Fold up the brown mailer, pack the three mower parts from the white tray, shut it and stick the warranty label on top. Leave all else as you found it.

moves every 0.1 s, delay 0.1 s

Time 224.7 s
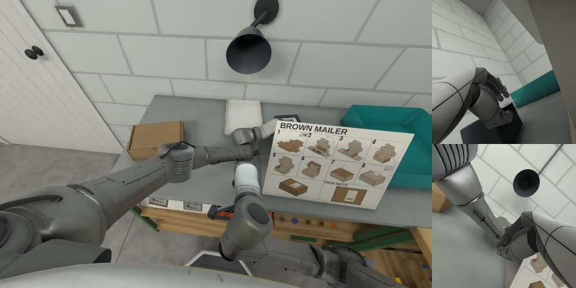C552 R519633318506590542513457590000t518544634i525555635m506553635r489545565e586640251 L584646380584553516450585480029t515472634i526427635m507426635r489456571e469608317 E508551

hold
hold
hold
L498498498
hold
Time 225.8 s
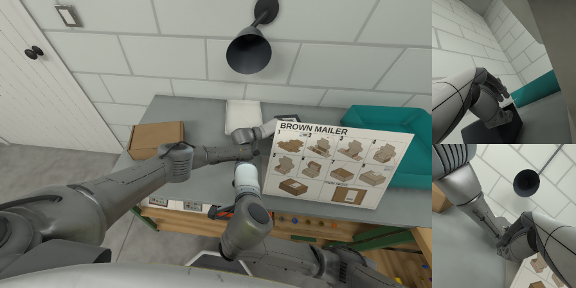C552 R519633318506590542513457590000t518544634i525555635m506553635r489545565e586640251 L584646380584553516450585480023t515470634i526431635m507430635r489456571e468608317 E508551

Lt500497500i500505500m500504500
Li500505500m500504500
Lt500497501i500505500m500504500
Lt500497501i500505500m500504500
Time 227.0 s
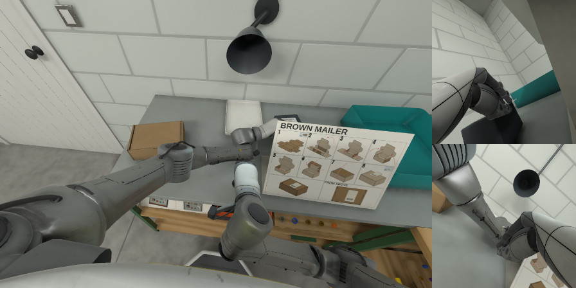C552 R519633318506590542513457590000t518544634i525555635m506553635r489545565e586640251 L584646380584553516450585480001t517459635i526443636m507440636r489456571e468608317 E508551

Lt501489496i498509498m499508497r500500497
Lt501485495i498509497m499509496
Lt501486495r500500497
Lt501487495r500500497
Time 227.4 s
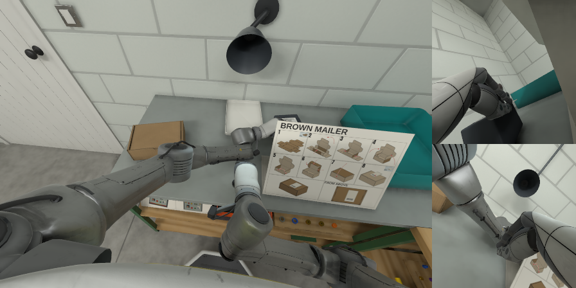C552 R519633318506590542513457590000t518544634i525555635m506553635r489545565e586640251 L584646380584552516451585480000t517457634i526445636m507441636r489456568e469608317 E508551

Lt501488495r500500497
Lt500488496r500500497
Lt500488496r500499497
L500499498t500488496r500499497
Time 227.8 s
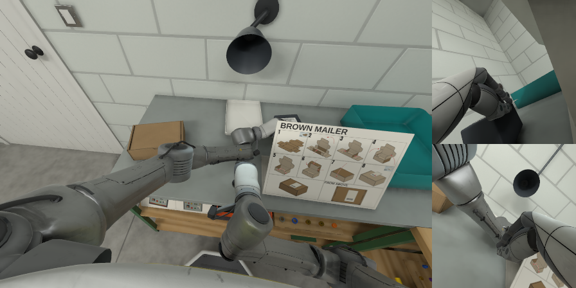C552 R519633318506590542513457590000t518544634i525555635m506553635r489545565e586640251 L584646380584552516451585480000t517457634i526445636m506441636r489456564e469608317 E508551

L501492500499500501500t500488496r500499497
L501484502497499501500t500488496r500499498
L501478503497498500500t500488496r500499498
L499475504497498499500t500488496i497508497r500499499
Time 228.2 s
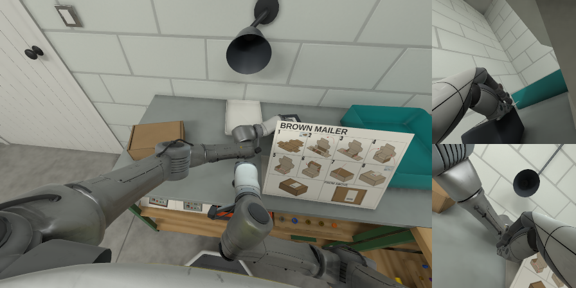C552 R519633318506590542513457590000t518544634i525555635m506553635r489545565e586640251 L585640381583553515450584477000t517457634i526446636m506444635r489454561e465607319 E508551

L496472504496498498500t500488496m500505497
L492468504496498497500t500488495
L484466504495497496500t499488496
L477467503495497496500t499488496
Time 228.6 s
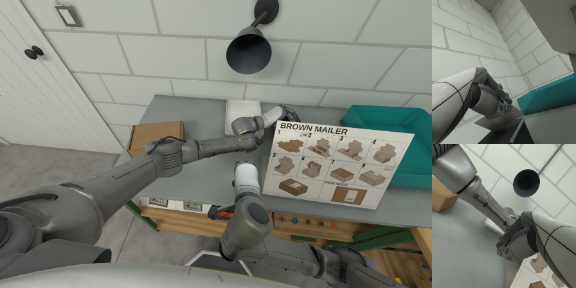C552 R519633318506590542513457590000t518544634i525555635m506553635r489545565e586640251 L582628383584552515454584470000t517457634i525446636m507444634r489454560e457608321 E508551

L465475499496498496500t499488496
L454483495497499496500t499488496
L447489493498499496500t499488496
L446492492498499496500t499488496
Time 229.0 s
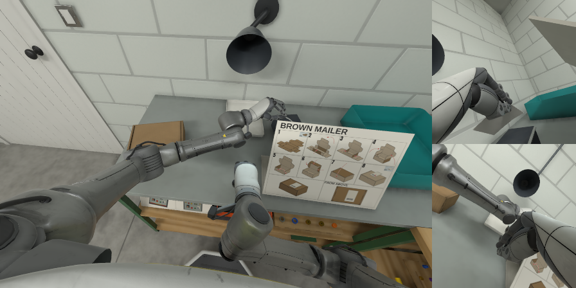C552 R519633318506590542513457590000t518544634i525555635m506553635r489545565e586640251 L561619382587548515460584464000t517457634i525446636m507444634r489454560e438613318 E508551

L446493491498499496500t499488496
L446494491498500496500t498488495m500504498
L446494492498500496500t498488495e450493491
L447494492497500496500t498488495e451491490
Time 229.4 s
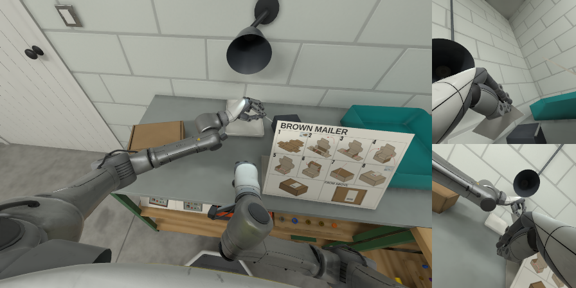C552 R519633318506590542512457590000t518544634i525555635m506553635r489545565e586640251 L541616380588544515464585461000t517457634i525446636m507444635r489454560e417615313 E508551

L447494492497499496500t498488496m499504498e452489488
L446494492498499496500t498488496e453486487
L446494492498500496500t498488496e455483487
L450494492498500497500t498488496e460482487
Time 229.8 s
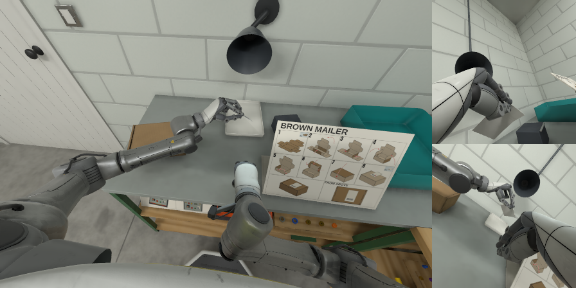C552 R519633318506590542512457590000t518544634i525555635m506553635r489545565e587640251 L515613377591540515470585457000t517457634i525446636m507444635r489454560e396610306 E508551

L469496495498500498500t498488496e476487493
Lt497488496e493494500
Lt497488496
Lt497488496
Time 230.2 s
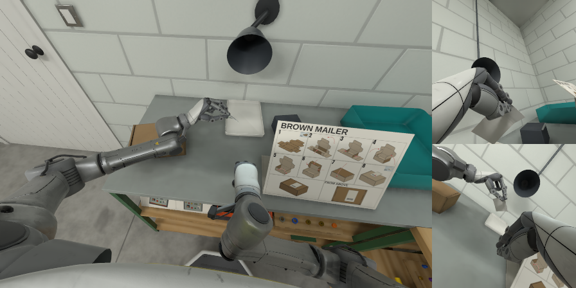C552 R519633318506590542513457590000t518544634i525555635m506553635r489545565e586640251 L510613376591539514471585456000t517457634i525446636m507444635r489454560e390607304 E508551

Lt497488496
Lt497488496
Lt497489496
L501500499t497489496
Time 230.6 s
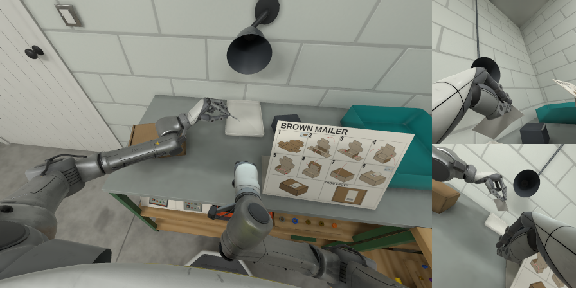C552 R519633318506590542512457590000t518544634i525555635m506553635r489545565e587640251 L510613376591539514471585456000t517457634i525446636m507444635r489454560e390607304 E508551

Lt496489496
Lt496489496
Lt496489496m500504499
Lt496489496
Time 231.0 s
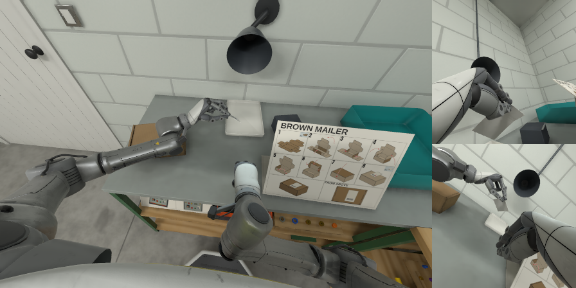C552 R519633318506590542512457590000t518544634i525555635m506553635r489545565e586640251 L510613376591539514471585456000t517457634i525446636m507443635r489454560e390607304 E508551

L489498499499500499500t496489495
L469497500498500497500t496488496i498507497
R493498508500497500500 L454496501496499496500t496488496
R481497523500490500500 L449495501495499496500t496488496
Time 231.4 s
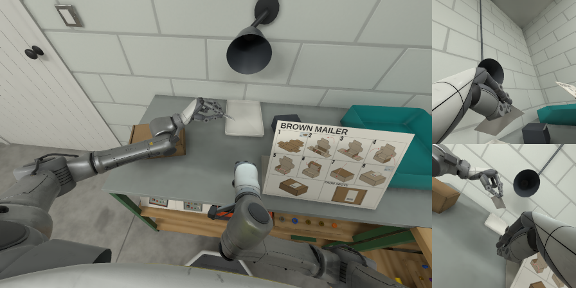C552 R517633321504590542509457590000t518544634i525555635m506553635r489545565e586640252 L495612377592536514475584452000t517457634i525446636m507444635r489454560e382602302 E508551

R472497535499486500500 L449496502495500496500t495489496
R470496539499485500500e498485539 L450497503496500496500t495489496
R470495539500484500500e500482540 L450496502496500496500t495489496
R471495539500484500500e500481537 L450495501495500496500t495489496
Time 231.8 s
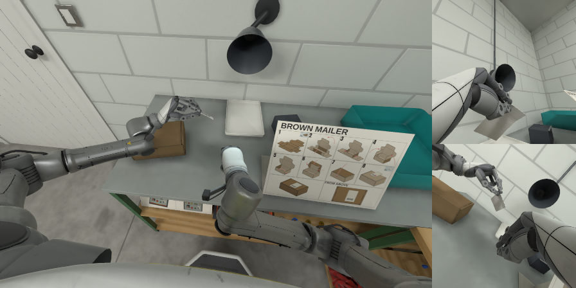C552 R506632336497591541491459591000t518544634i525555635m506553635r489545565e585634267 L476610378594532512479582447000t517457634i525446636m507444635r489454560e371591297 E508551

R471495538500484500500e498480536 L450495501495500496500t495489496
R470495539500484501500e498479536 L450496501496500496500t495489496
R470495539499484501500e496477535 L451497501496499496500t495489495
R470495539499484501500e494475534 L453499501495499495500t495489495
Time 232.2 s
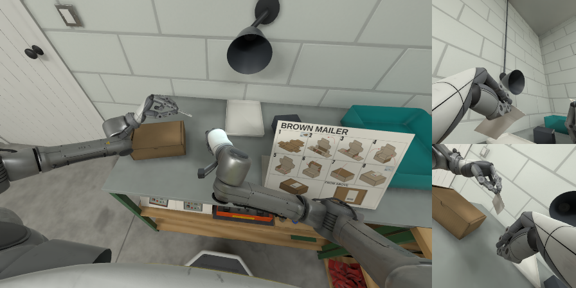C552 R492631353489592538470460587000t518544634i525555635m506553635r489545565e584625283 L454609379596527511484579441000t517457634i525446636m507444635r489454560e363582292 E508551

R470494539500484501500 L457504501496498494500t495489496
R471495539500484501500 L461512500496497492500t495489496
R471495540500484501500 L466519499496496490500t495489496
R470494540500484501500 L471524499496495489500t495489496
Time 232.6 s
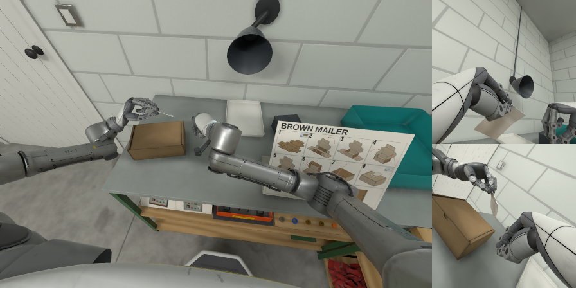C552 R479629370480592533451461578000t518544634i525555635m506553635r489545565e579614297 L437613380598517513496576436000t517457634i525446635m507444635r489454560e362583288 E508551

R469495539500484500500 L480520499497496491500t495489496
R470495539500484500500 L492510498t495489496
R470495539499484501500 L500501499500499499500t495489496
R471494539499484501500 L502499499t495489496
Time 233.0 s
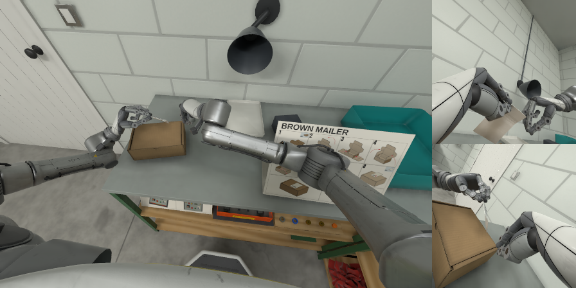C552 R466628387474593526434463565000t518544634i525555635m506553635r489545565e570597310 L431618380598509517504575434000t517457634i525446635m507444635r489454560e364588287 E508551

R478494531500488501500 Lt495489496m499504498
R490495516 Lt495489496
Lt495489496
R502498498501500500500 Lt495489496
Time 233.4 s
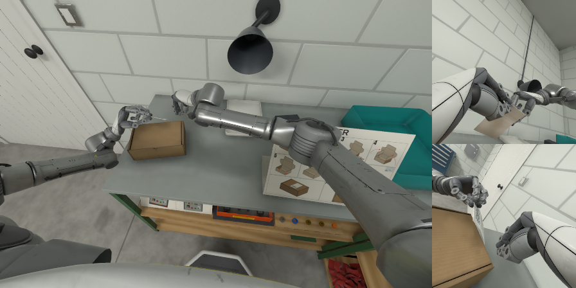C552 R459627396470593523427463558000t518544634i525555635m506553635r489545565e564587316 L431619380598509517505575434000t517457634i525446636m506444635r489454560e364588286 E508551

Lt495489496
Lt495489496
Lt495489496
R502499499 Lt495489496
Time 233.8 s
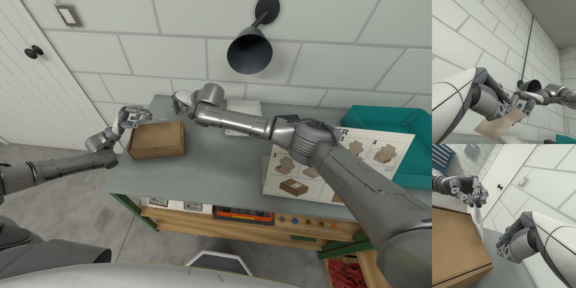C552 R459627396471593523427463557000t518544634i525555635m506553635r489545565e563587316 L431619380598509517504575434000t517457634i525446636m506444635r489454560e364588287 E508551

L502498499t495489496
Lt495489496
Lt495489496
Lt495489496
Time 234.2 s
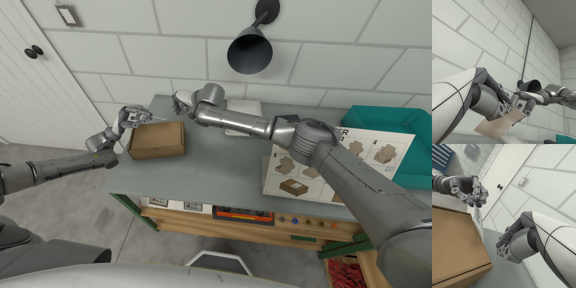C552 R460627396471593523427462557000t518544634i525555635m506553635r489545565e564587317 L431618380598509517504575434000t517457634i525446636m506444635r489454560e364588287 E508551

L500501499t495489496e503501506
L500508498499501501500t495489496
R499499498 L500516497498502502500t495489496
R489500495500500501500 L501518493498504506500t495489496
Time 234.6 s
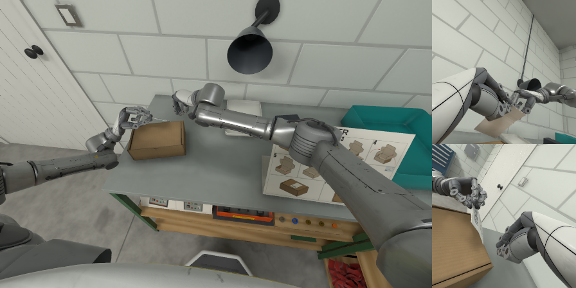C552 R459627396471593523427462558000t518544634i525555635m506553635r489545565e563587317 L431624379598511515501573432000t517457634i525446636m506444635r489454560e364589288 E508551

R479502493501500501500 L501516488499507510500t495489496
R474504492501500501500e475505497 L501513486500509513500t495489496
R473504492501500502500e474506496 L502514487501510515500t495489496
R474505492e474507495 L503513491503510516500t495489496
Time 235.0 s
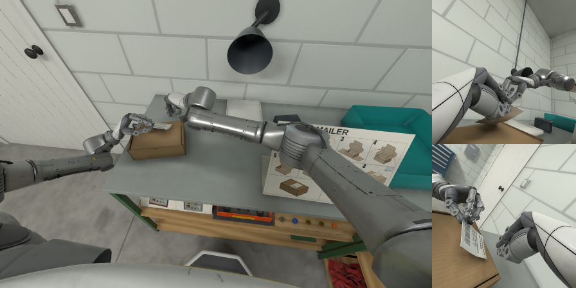C552 R447629393469592524428460557000t518544634i525555635m506553635r489545565e555589315 L432631374595531502478572434000t517457634i525446636m506444635r489454560e364586290 E508551

R476508492501500501500e473508494 L502512494504509515500t495489496
R477511493e472506493 L501506497503506509500t495489496
R480513494e474504493 L501501498t495489496
R488509495e484501496 Lt495489496
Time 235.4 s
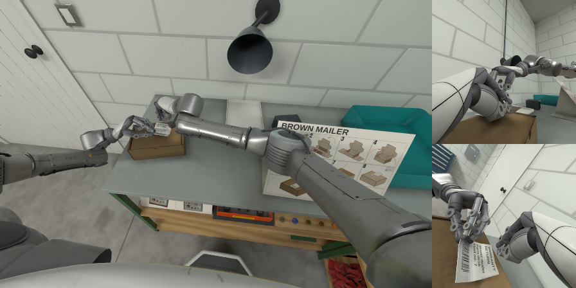C552 R439634391468592524428460557000t518544634i525555635m506553635r489545565e544592313 L432634373591541497466571439000t517457634i525446636m506444635r489454560e365583292 E508551

Re493499499 Lt495489496i499506498
Lt495489496
Lt495489496
Lt495489496
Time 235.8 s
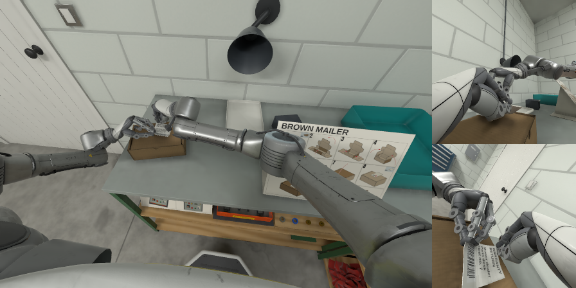C552 R438635391468592525428460557000t518544634i525555635m506553635r489545565e543593313 L432634373591541497466571439000t517457634i526446636m506444635r489454560e365583292 E508551

Lt495489496
Lt495489496
R501498499 Lt495489496
Lt495489496
Lt495489496
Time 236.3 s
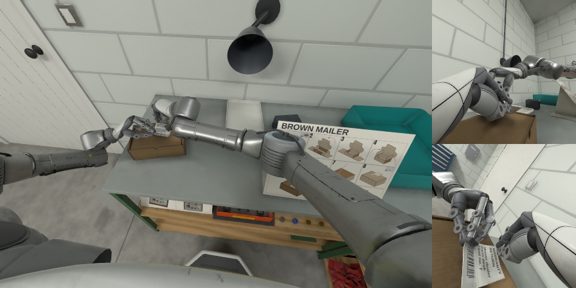C552 R438635391468592525428460557000t518544634i525555635m506553635r489545565e543592313 L432634373591541497466571439000t517457634i526446636m506444635r489454560e365583292 E508551

Lt495489496
Lt495489496
R502504497e498500499 Lt495489496
R503513497501501501500e497503498 Lt495489496
R503517497e496504497 Lt495489496
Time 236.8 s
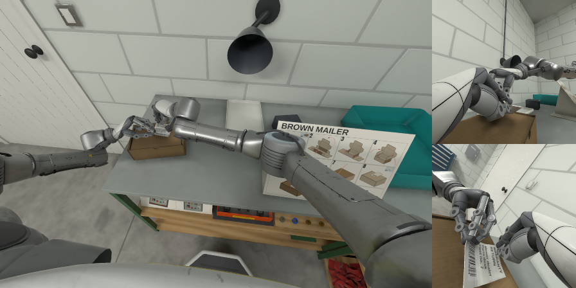C552 R438637391468591525429459557000t518544634i525555635m506553635r489545565e544593312 L432634373591541497466571439000t517457634i526446636m506444635r489454560e365584292 E508551

R502517498e494503497 Lt495489496
R501511498 L501500498502502503500t495489496
R501504498 L502502497505505508500t495489496
Rt500507498i499495498m500497498 L502503496508507512500t495488496
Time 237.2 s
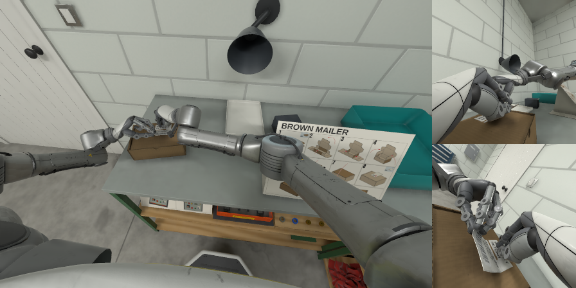C552 R438642391468591526429459557000t518546633i526556636m506554635r489545565e543595312 L432636372588548495458571444000t517458634i526446636m506444635r489454560e365583294 E508551

Rt501512496i498492497m500495497r500501499 L503504496509507513500t495488496
Rt501512496r500501497 L503504496509507514500t495488496
Rt501511496 L503502496509507514500t495488496i498507497
Rt500502499i499496499m499499500r500501497 L503502496509506513500t495488496
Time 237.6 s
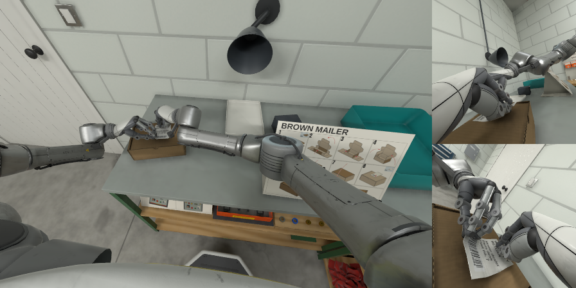C552 R438642391468591526429459557000t518547633i526556636m507553634r489546562e543595311 L433638371576565494439568459000t517457634i526446636m506444635r489454560e364578295 E508551

Rt500500499i500497499m499500500 L503502496510505513500t495488496
Rt500499500i500498499r500500501 L502501496508504511500t495488496
Rt501504498i499495498m500497498r500499502 Lt495489496
Rt502509496i498493497m500495497 Lt495488496
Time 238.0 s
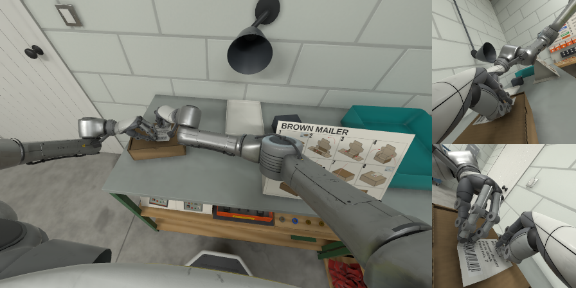C552 R438642391468591526429459557000t518547633i527556636m506553634r489545563e543595311 L433640370567574497430563468000t517457634i527446636m506444635r489454560e363574296 E508551

Rt502510496m500495497r500500499 Lt495488496
Rt502509497r500501498 Lt495488496
R500502498t500500501i499498499m500500501r500501497 Lt497494498i499503499m500502499
R500505499500499499500t500498501i499499500m500501501r500500499 L502498499t500500499i500501500m500501500
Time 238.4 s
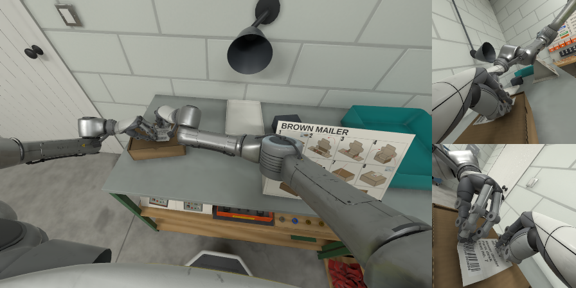C552 R438642391468591526429459557000t518547632i527556635m507553634r489546561e543595311 L433640370568574497430563468000t517457634i527446636m506444635r489454560e363574296 E508551

R499506499t500500499m500499500r500499502e493494502 L503498499500501503500t500501500i500499500m500499500
R499506499t501505498i498494498m499496498r500499503e494496501 L503497499501502507500
Rt501507497i498492497m499494497r500500501 L502497499502503512500t500501500i500498500m500498500
Rr500501499 L502497499502504516500i501496501m500498500
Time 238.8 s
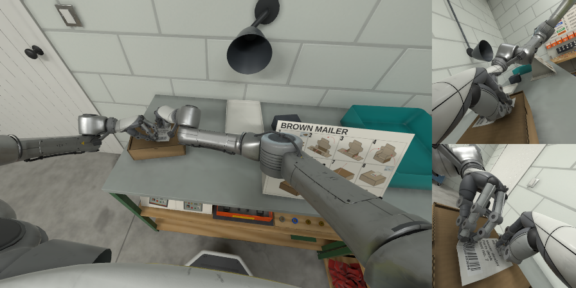C552 R438643391468591525428459556000t519549631i527556636m506553634r489545563e542593313 L433639370560580497423557471000t517460634i526447635m506443635r489454560e363570297 E508551

Rt501507498r500501498 L503497499503504518500t499504499i502490500m500495500
Ri497493497 L503497498503504519500t499508499i501483499m500491500r500502505
Ri497492497 L502498497503504519500t498513499i499488498m500489500r500501506
Rt501507498 L501498497503503519500t498515499i499486500m500488500r500501506
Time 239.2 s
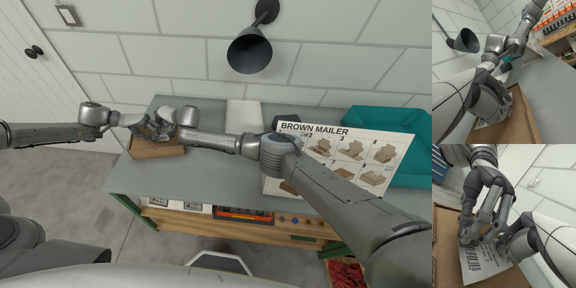C552 R437643390468591525428459556000t519550631i527557636m506553634r489546561e542593312 L433640370533595499408532478021t515469633i526433634m506432635r489455565e363560299 E508551

Rr500500499 L501497496503502518500t497516499i499490501m500490500r500501506
Rt500507498i496491497 L500497496504502518500t498514500
Rt500507498 L499496496505502516500t498511500r500501503
Rt500507497 L499494496506501514500
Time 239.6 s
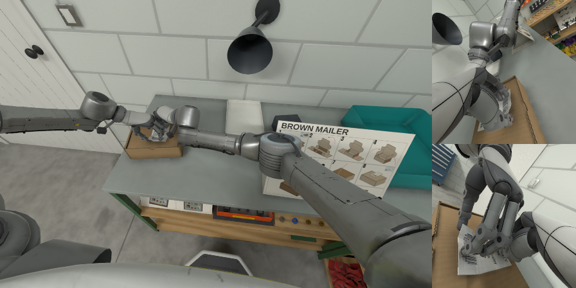C552 R437643390468591526428459556000t519551632i526558637m506552634r489546560e542593312 L433639369511599504402512482043t513483633i526424635m506424635r489456570e364550302 E508551

Rt500506497 L500494497505500510500t500498501r500500501
Rt500506498 Lt501490500i500502499m500502499
Rt500507498 L501499500t500497501i500501500m501500500
Rt500507498 Lt500497500i500499500
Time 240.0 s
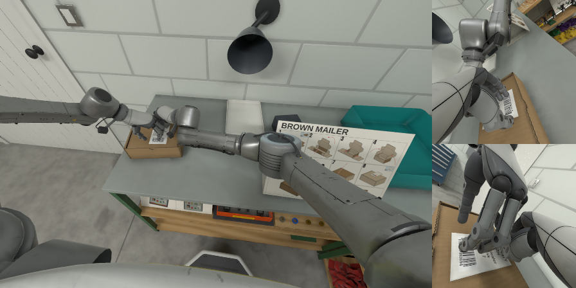C552 R437643391468591526428459556000t519551632i526558637m506552634r489546560e542593313 L432638369502600509402504482037t514479634i526425635m507425635r489456571e364545303 E508551

Rt500506497 Lt501496501i500499501
Rt500506497 Lt500495500i500501500m500502500
Rt500506497 Lt500499500i500500501m499500500
Rt500507498 L502500499500501501500t500499500i500500499
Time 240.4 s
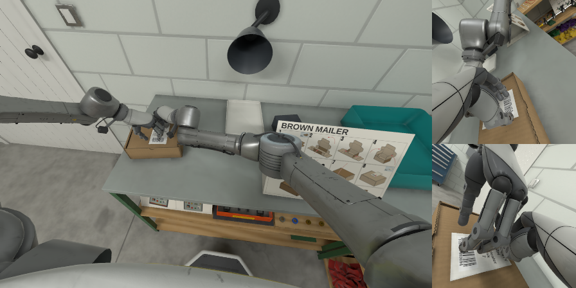C552 R437643391468591526428459556000t519551632i526558637m506552634r489546560e542593312 L432638369503600509402504482034t514476634i526425636m507425635r489456571e364545303 E508551

Rt500507498 Li500499500m500499500
Rt500507498 L501499500500500500500
Rt500506497 L501499500
Rt500506497
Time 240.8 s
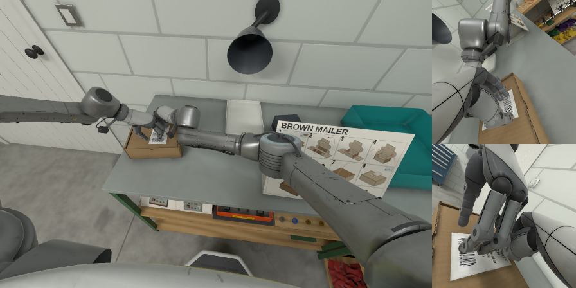C552 R437643391468591526428459556000t519551632i526558637m506553634r489546560e542593313 L432638369502600509402504483035t514475634i526424636m507424635r489456571e364545303 E508551

R504503501t500506497m500496498
R511493501t498496501i499499499m501506501r500499503
R520482502t495477503i502516500m501523503r500499506e522486511 L501500499500501501500
R530474500t494467502i500527499m501534501r500499508e535483513 L504500500498505501500e508500511
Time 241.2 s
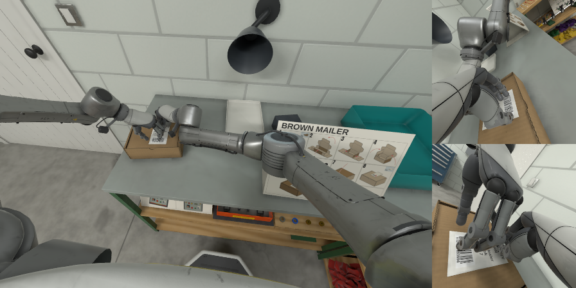C552 R442640391468591526428459556000t518544633i526561636m507560635r489545563e548591314 L433639369502600508401503484035t514475634i526424636m507424635r489456571e365545302 E508551

R539473495500501500500t495469501i500523500r500499506e544487509 L508501501496510502500
R543476489500504500500i499516499m500515499r500499505e548497502 L509502501494512502500
R543481482499506500500r500499503 L508504501494512502500
R542484477499508500500r500499502 L505509501497508501500
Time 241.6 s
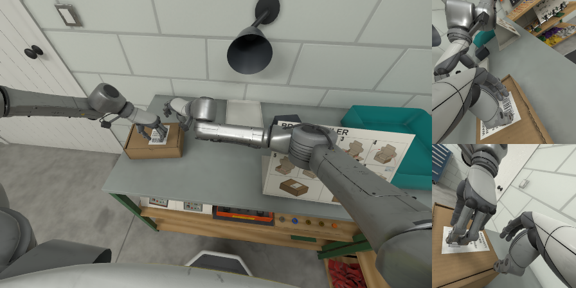C552 R460629386470591528432459561058t513514634i526588636m507588635r489544571e568590314 L435640369500600500400500501035t514475634i526424636m507424635r489456571e370546310 E508551

R541485474500510500500 L502514500
R541486473500511500500 L500511498
R541486473500511500500e535509485 L500505498
R541488475499510500500 L500498498
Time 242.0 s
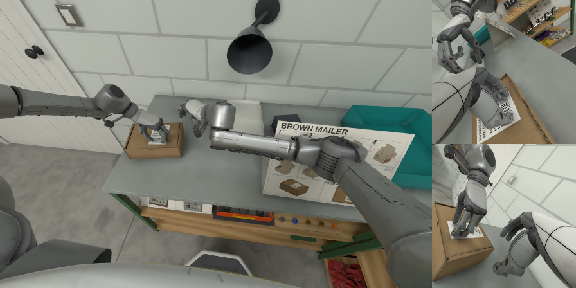C552 R476624377474591532442459570059t512513634i526588636m507589635r489543571e585597308 L436643370500600501400500502035t514475634i525424636m507424635r489456571e371549312 E508551

R541487476499510500500 L498491500
R541486474500511499500 L488489508
R539487474500510499500 L479494514
R524492483499506500500 L484506511
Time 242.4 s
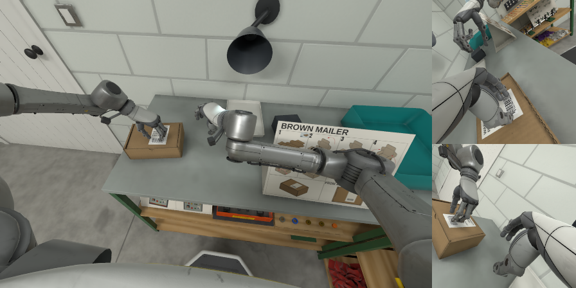C552 R493619366479591536453459578059t512513634i526588636m507589635r489543571e598600300 L431640373500600500400500502035t514475634i526424636m507424635r489456571e371548311 E508551

R509497494 L494514504
L500512500
L500505499
L500498499
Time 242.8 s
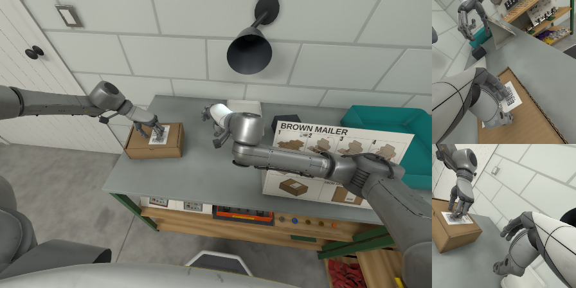C552 R495618365480591535455459579059t512513634i526588636m507589635r489543571e599600299 L429643375500600500400500502035t514475634i526424635m507424635r489456571e372550312 E508551

L502491500m500499501
L513490508
L523495514
L519505511
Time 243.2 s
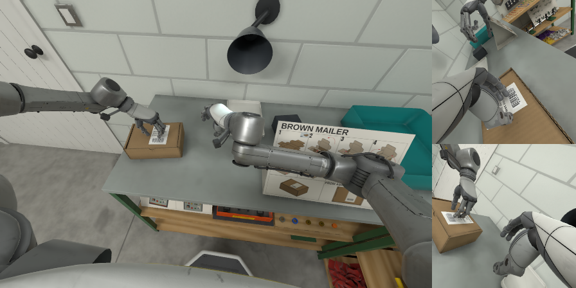C552 R495618365480591535454460579059t512513634i526588636m507589635r489543571e600600299 L434641378500600500400500502035t514475634i526424636m507423636r489456571e375550315 E508551

L508513503
L501511499
L499506498
L499499498
